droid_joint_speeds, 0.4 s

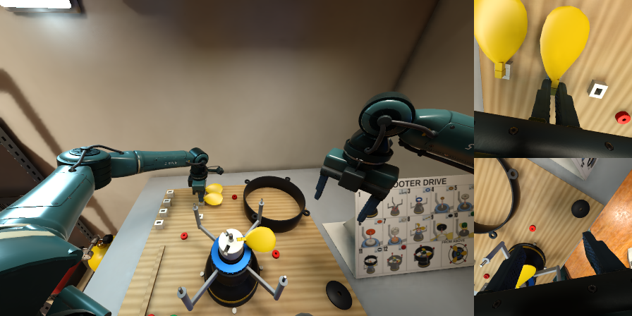R joints 97 32 -81 103 -81 101 95, 430 -100 293, 0 0 -100, -39 -92 0, 80. L joints 80 50 -100 76 -94 74 -36, 518 353 57, -3 5 -100, -90 -44 0, 8. Torso joints 430. Base. Camera 113 32 579, 79 30 -54, 35 -94 0

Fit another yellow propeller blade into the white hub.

[0.00, 0.00, 0.00, -0.01, 0.00, 0.00, 0.00, 0.27, 0.29, 0.14, 0.01, 0.61, 0.05, 0.27, 1.35, 1.00, 0.001, 0.000, 0.000, 0.000]
